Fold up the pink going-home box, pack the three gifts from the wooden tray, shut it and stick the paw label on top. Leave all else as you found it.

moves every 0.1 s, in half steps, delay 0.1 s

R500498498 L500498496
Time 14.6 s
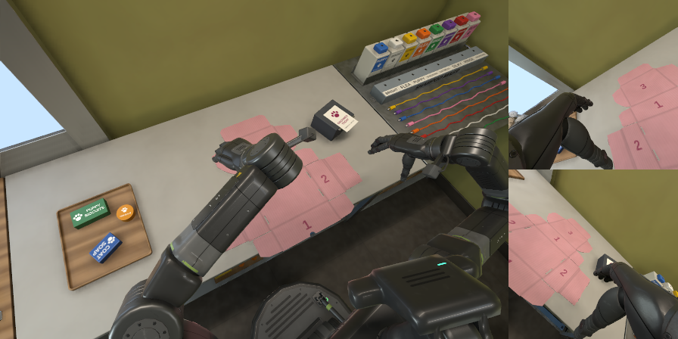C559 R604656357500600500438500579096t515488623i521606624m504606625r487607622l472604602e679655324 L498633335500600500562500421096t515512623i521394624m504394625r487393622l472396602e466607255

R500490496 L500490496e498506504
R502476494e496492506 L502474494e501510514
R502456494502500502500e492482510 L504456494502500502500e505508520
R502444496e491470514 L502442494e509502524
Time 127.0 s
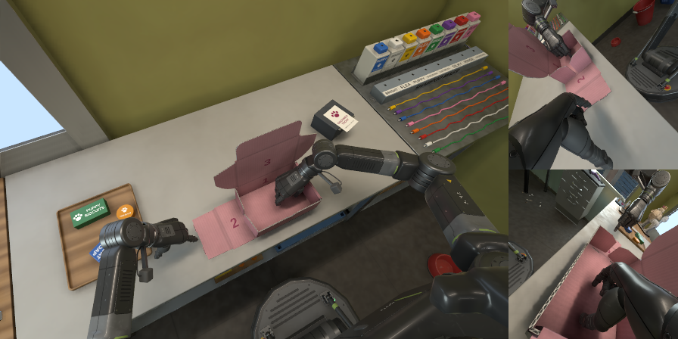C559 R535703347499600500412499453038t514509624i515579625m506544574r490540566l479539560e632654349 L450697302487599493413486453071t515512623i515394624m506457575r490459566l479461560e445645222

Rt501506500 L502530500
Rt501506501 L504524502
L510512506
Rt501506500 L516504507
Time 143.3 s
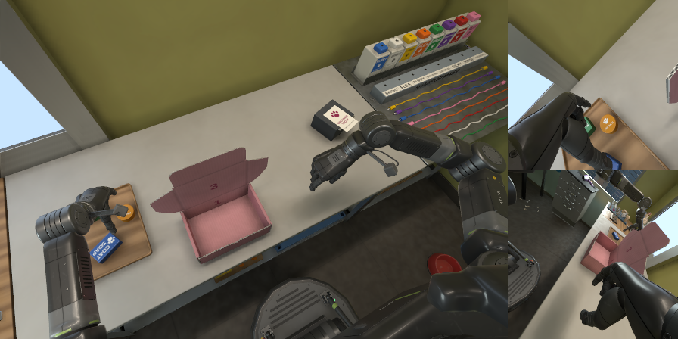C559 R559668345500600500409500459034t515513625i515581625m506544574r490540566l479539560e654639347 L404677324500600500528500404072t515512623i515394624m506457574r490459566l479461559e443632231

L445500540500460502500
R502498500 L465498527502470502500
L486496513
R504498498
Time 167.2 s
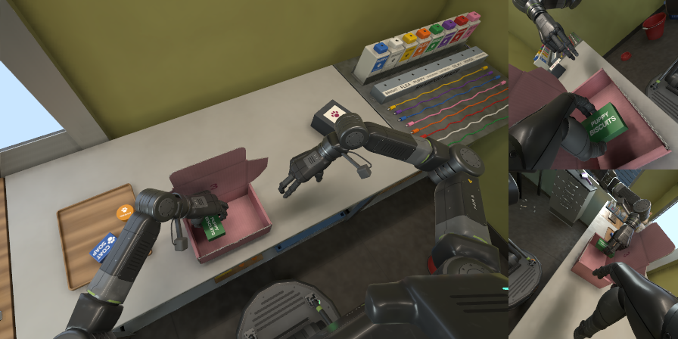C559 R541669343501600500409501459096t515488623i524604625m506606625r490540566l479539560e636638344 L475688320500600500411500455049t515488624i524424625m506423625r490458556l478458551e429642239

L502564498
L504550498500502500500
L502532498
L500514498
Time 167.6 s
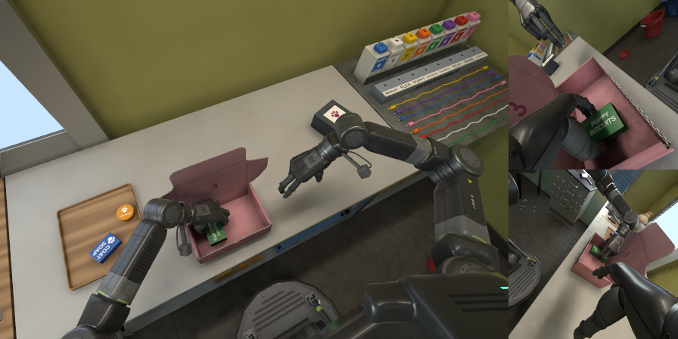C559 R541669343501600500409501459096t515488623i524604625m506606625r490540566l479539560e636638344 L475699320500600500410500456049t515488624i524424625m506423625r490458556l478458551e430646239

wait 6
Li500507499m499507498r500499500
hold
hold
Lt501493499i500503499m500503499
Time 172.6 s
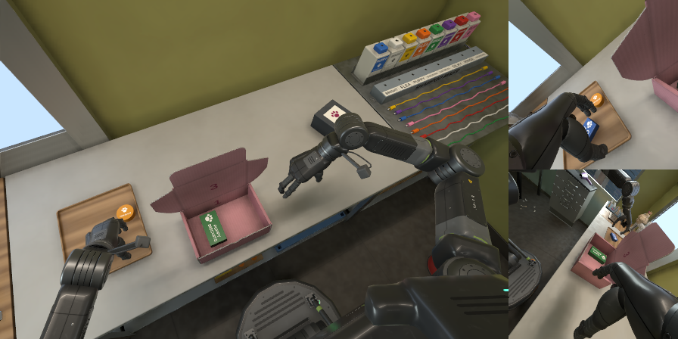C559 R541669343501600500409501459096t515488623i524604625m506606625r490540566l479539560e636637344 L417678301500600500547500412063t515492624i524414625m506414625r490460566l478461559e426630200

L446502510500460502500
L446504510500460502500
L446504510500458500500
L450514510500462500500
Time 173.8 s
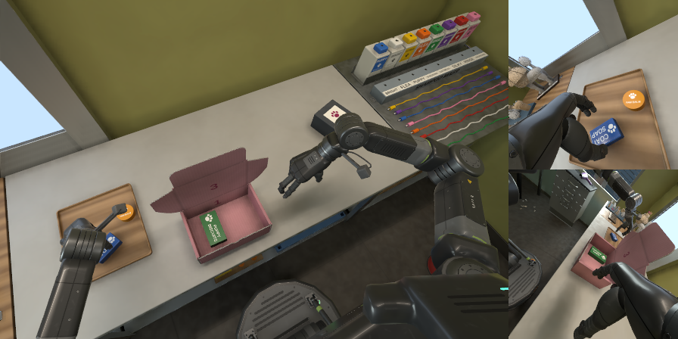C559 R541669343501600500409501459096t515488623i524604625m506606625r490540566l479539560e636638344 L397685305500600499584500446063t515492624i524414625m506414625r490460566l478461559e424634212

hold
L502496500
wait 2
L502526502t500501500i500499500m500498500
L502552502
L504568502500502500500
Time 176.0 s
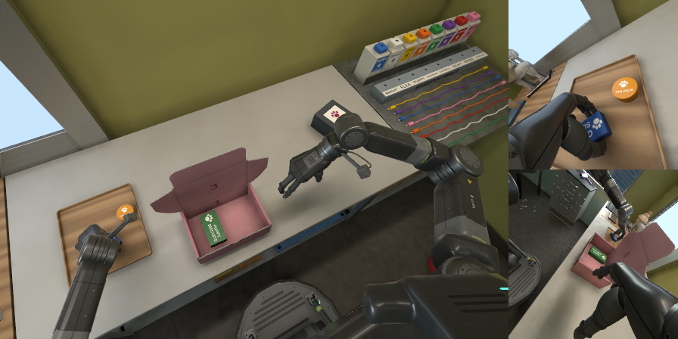C559 R541669343501600500409501459096t515488623i524604625m506606625r490540566l479539560e636638344 L397701306500600500584500445052t515487624i524420625m506420625r490460566l478461559e425639214

Lt500496500i500505500m500505500
Lt500501500i500505500m500505500
Lt500497500i500501500m500501500
Lt501490499i499502499m500502499r500500498l501500499
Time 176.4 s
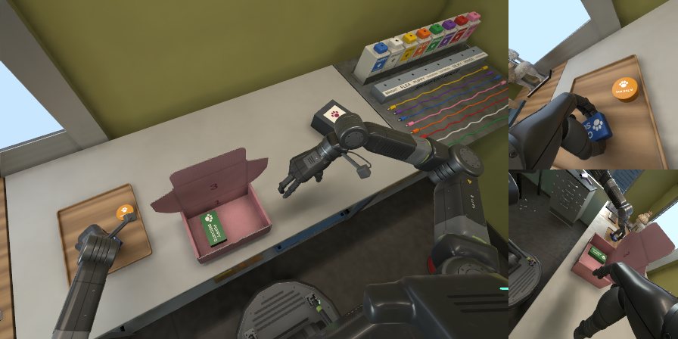C559 R541669343501600500409501459096t515488623i524604625m506606625r490540566l479539560e636638344 L397701306500600500584500445046t515486625i524426626m506425625r490460566l478461559e425639214

Lt501484498i499504499m500503499r500500497l501500497
L502492500t501486498m500505499r500500497
L502466500t500487498i500508499m500507498r500500497l501500497e498482496
L506436498500502500500r500500497
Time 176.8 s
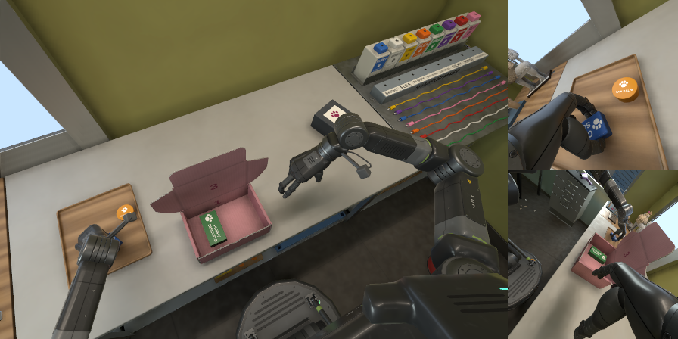C559 R541669343501600500409501459096t515488623i524604625m506606625r490540566l479539560e636638344 L397701306500600500583500445044t515483624i524424625m506424625r490460563l479461557e425639214

L518424495500510500500r500500497l500500498
L538434493500520500500t501487498r500500497l500500498
L554454488500530500500
L564466486500538500500i499507499r500499497l500499498
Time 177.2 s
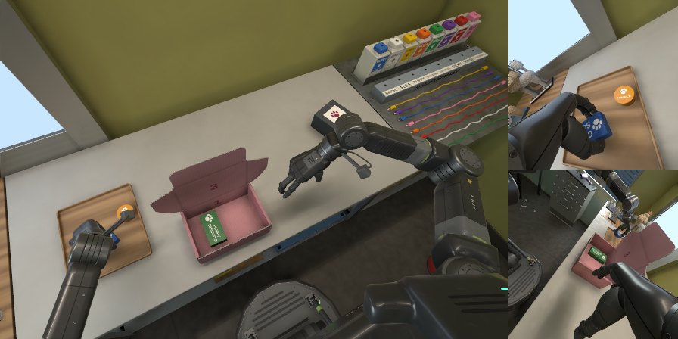C559 R541669343501600500409501459096t515488623i524604625m506606625r490540566l479539560e636638344 L401688305500600500578500438043t515483624i524425625m506424625r490460559l479460554e425635211

L569474483500542500500
L571474483500542500500
L573474483500542498500r499499499l500499499
L573474483500542498500
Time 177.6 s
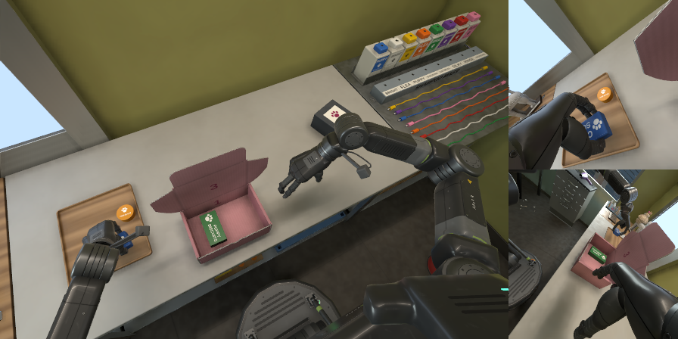C559 R541669343501600500409501459096t515488623i524604625m506606625r490540566l479539560e636638344 L414683302499600500558500419043t515483624i524425625m506424625r490459557l479459552e425632204

L571476485500542500500
L572478487500542500500r500498499l500499499
L572480493500542500500
L570482499500540498500
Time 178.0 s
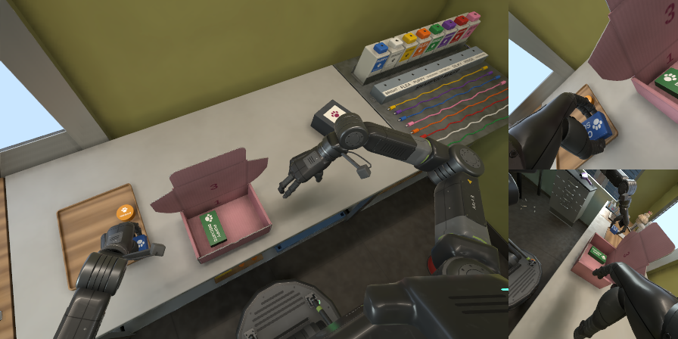C559 R541669343501600500409501459096t515488623i524604625m506606625r490540566l479539560e636638344 L428679300499600500533500406043t515483624i524425625m506424625r490458556l478458551e426630199

L568484505500540498500
L568486511500542498500
L569490517500542500500
L569494523500542500500e493502536
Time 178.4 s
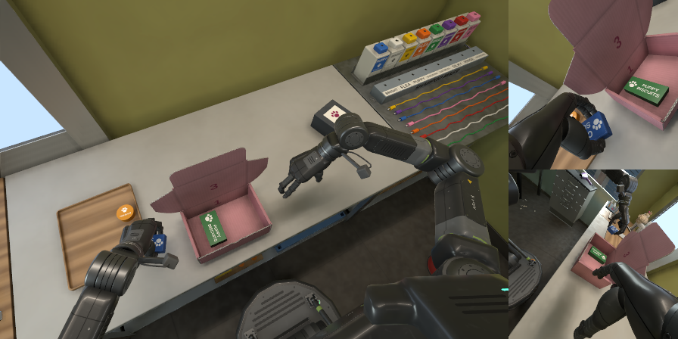C559 R541669343501600500409501459096t515488623i524604625m506606625r490540566l479539560e636638344 L441677301500600500506500400043t515483624i524425625m506424625r490457556l478458551e426630200

L567496529500542500500e494504548
L565496534500542500500e494506556
L565498536500542500500e494508558
L565498538500542500500
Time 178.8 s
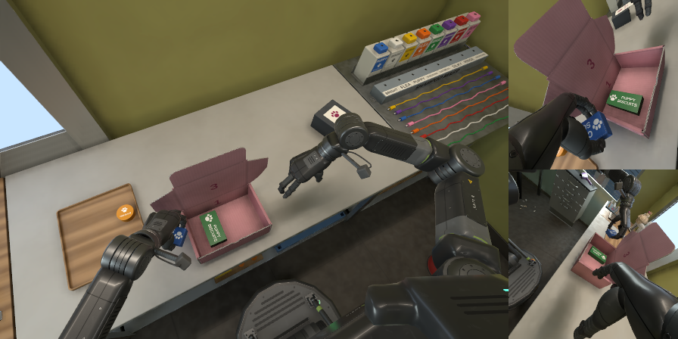C559 R541669343501600500409501459096t515488623i524604625m506606625r490540566l479539560e636637344 L454676307500600500477500403043t515483624i524425625m506424625r490457556l478458551e425631208

L566498540500540500500
L565498538500540500500
L565500538502540498500
L565500538502542498500
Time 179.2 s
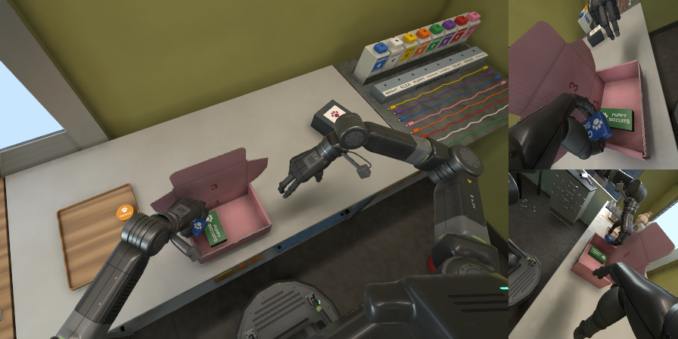C559 R541669343501600500409501459096t515488623i524604625m506606625r490540566l479539560e636638344 L467677315500600500451499413043t515483624i524425625m506424625r490457556l478458551e424633222

L565500538500542500500
L566498540500542500500
L564498540500540500500
L566500540502542500500
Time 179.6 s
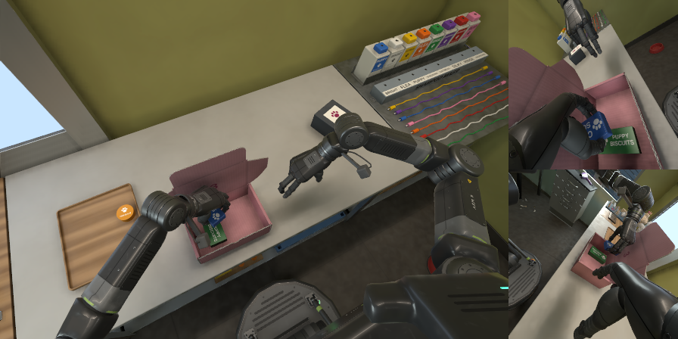C559 R541669343501600500409501459096t515488623i524604625m506606625r490540566l479539560e636638344 L479677323500600500428500430043t515483624i524425625m506424625r490457556l478458551e427636237

L565500538502542500500e531504579
L561500534502538500500
L539498523500524500500
L518498507
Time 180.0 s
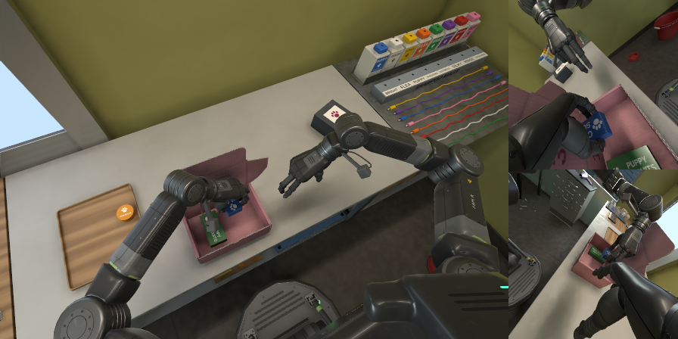C559 R542669343501600500409501459096t515488623i524604625m506606625r490540566l479539560e636638344 L492677331500600500412500452043t515483624i524425625m506424625r490457556l478458551e433638252

L502496498500502500500
hold
hold
L498526500
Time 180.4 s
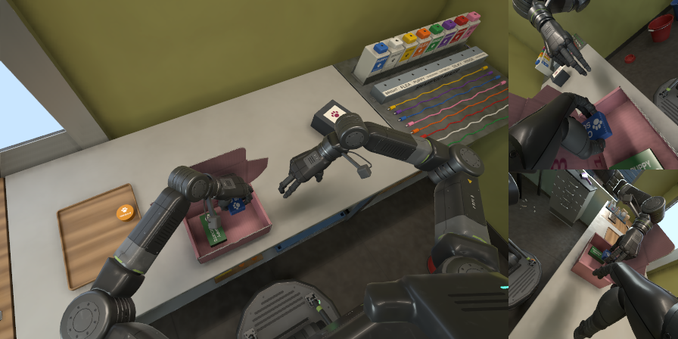C559 R542669343501600500409501459096t515488623i524604625m506606625r490540566l479539560e636638344 L493677331500600500411500454043t515483624i524425625m506424625r490457556l478458551e434638255

L500556500t502487498
L500576498
L500574498
L500572498
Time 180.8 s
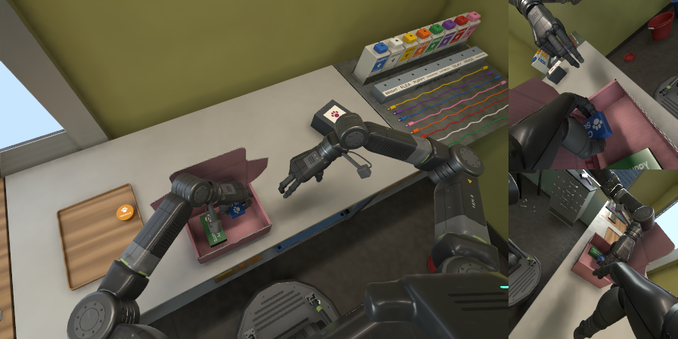C559 R542669343501600500409501459096t515488623i524604625m506606625r490540566l479539560e636638344 L492690331500600500411500454043t516483624i524425625m506424625r490457556l478458551e435644254

L502566498
L502548500e506518500
L502532500
L500514498
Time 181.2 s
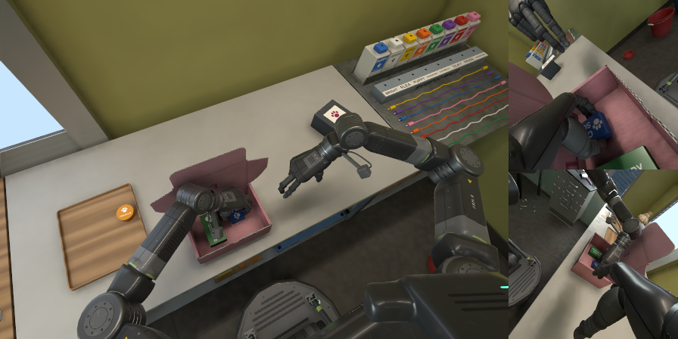C559 R542669343501600500409501459096t515488623i524604625m506606625r490540566l479539560e636638344 L493700332500600500411500454043t516483624i524425625m506424625r490457556l478458551e436649254

hold
L500498498
L500498498
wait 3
L498498498
hold
hold
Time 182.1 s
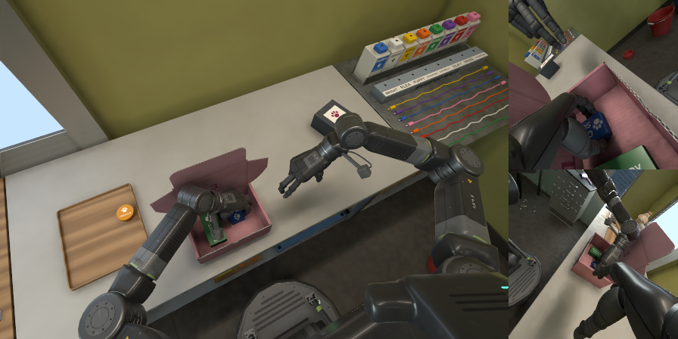C559 R542669343501600500409501459096t515488623i524604625m506606625r490540566l479539560e636638344 L492702331500600500411500454043t516483624i524425625m506424625r490457556l478458551e436649253

L500498496
hold
Lt500487498
Lt500493499i500504499m500503499
Lt501500500i500500501m500501500
Lt500501500i500499500m500499500
Lt500501500i500498500m500498500
Lt500502500i500498500m500498500
Lt500503500i500497500m500497500
Lt500503500i500497500m500497500
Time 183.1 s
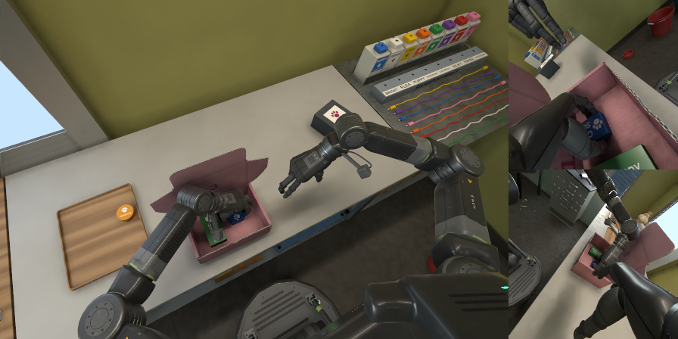C559 R542669343501600500409501459096t515488623i524604625m506606625r490540566l479539560e636638344 L492702331500600500411500454049t516486624i524422626m506422625r490457556l478458551e436649253

Lr500502504l500502503
Lr500501504l501503505
Lr500502507l501503505
L500478498t499500500l501501504
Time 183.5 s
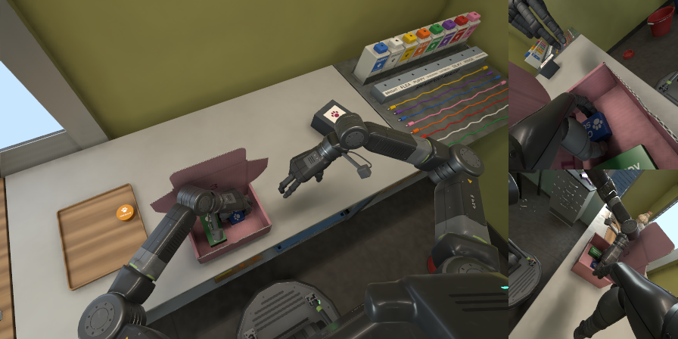C559 R542669343501600500409501459096t515488623i524604625m506606625r490540566l479539560e636638344 L492702331500600500411500454054t516488624i524420626m506419625r490459560l478460554e436649253

L500442500r500500503l500500504
L500410500r500500502
L500398498t500499500r500500502
L488408488500498500500e486454495
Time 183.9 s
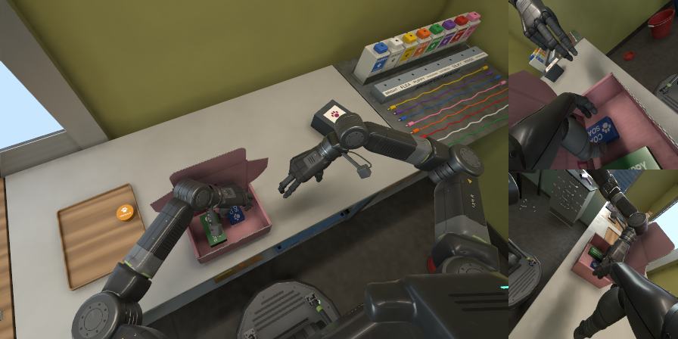C559 R542669343501600500409501459096t515488623i524604625m506606625r490540566l479539560e636638344 L492690331500600500411500454054t515488624i524420626m506419625r490459564l478461559e435645254

L463422475500494500500r500500501
L436448458500490500500r500500501
L416472445500486500500
L404490436500484500500
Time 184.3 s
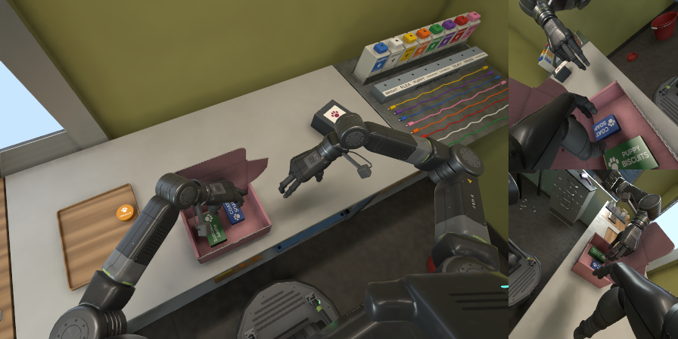C559 R542669343501600500409500459096t515488623i524604625m506606625r490540566l479539560e636638344 L484677326500600500414500450053t515487624i524420626m506419625r490460566l478461559e431638249

L397498434500484500500e472490403
L399498434498484500500e478486403
L402496436498484500500e485486409
L402496440500484500500e491488412
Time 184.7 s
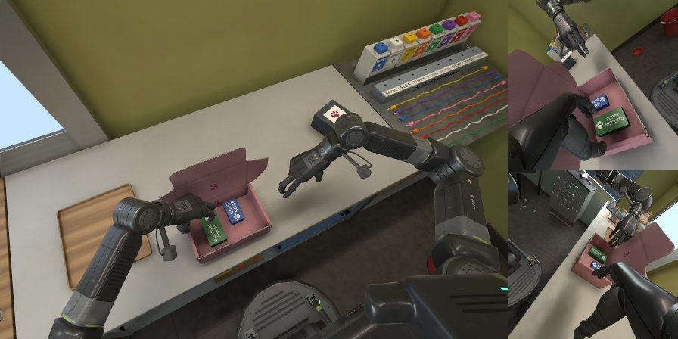C559 R541669343501600500409501459096t515488623i524604625m506606625r490540566l479539560e636638344 L464676313500600500420500440053t515487624i524420626m506419625r490460566l478461559e426636229

L398498442500484500500e495488420
L392498456500482500500
L391502476498482500500
L390502506500482502500
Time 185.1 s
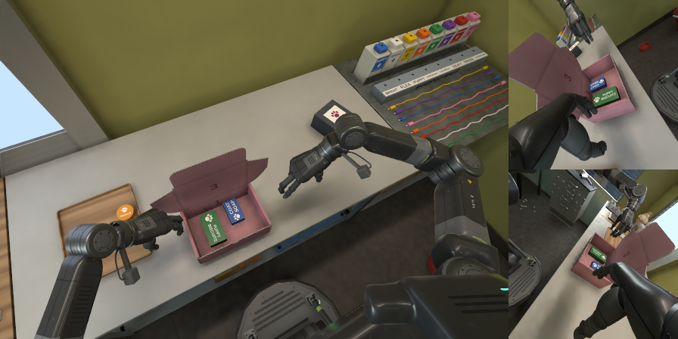C559 R541669343501600500409501459096t515488623i524604625m506606625r490540566l479539560e636638344 L444676303500600500427500431053t515487624i524420626m506419625r490460566l478461559e424634213

L395506534500482502500
L404508558500482502500
L411508573498482500500
L415506579500484500500e510500598
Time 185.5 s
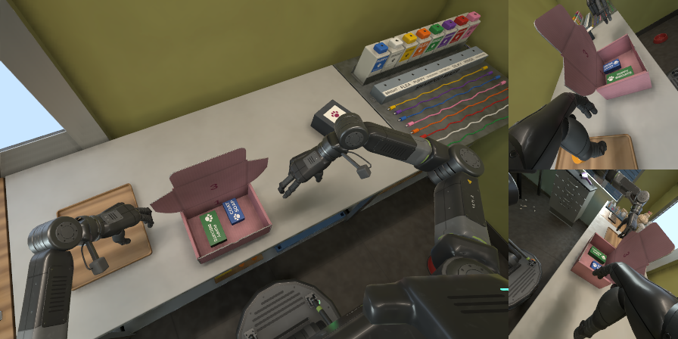C559 R541669343501600500409501459096t515488623i524604625m506606625r490540566l479539560e636638344 L423678310500600500436500423053t515487624i524420626m506419625r490460566l478461559e424635218

L415506583500484502500
L423516575500486504500
L434534565500486502500
L454538546
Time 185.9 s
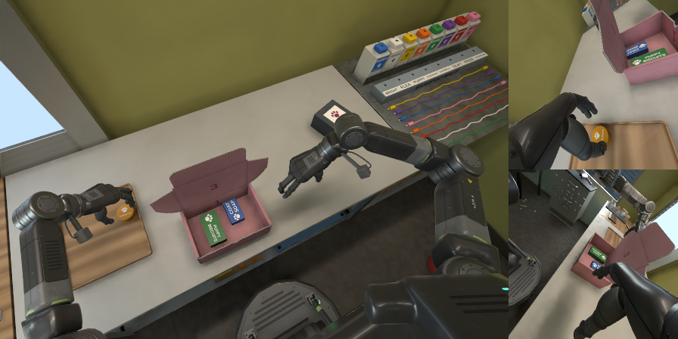C559 R541669343501600500409501459096t515488623i524604625m506606625r490540566l479539560e636637344 L407681325501600499444500417053t515487624i524420626m506419625r490460566l478461559e427635238

L479522525
L496504508500498504500
hold
hold
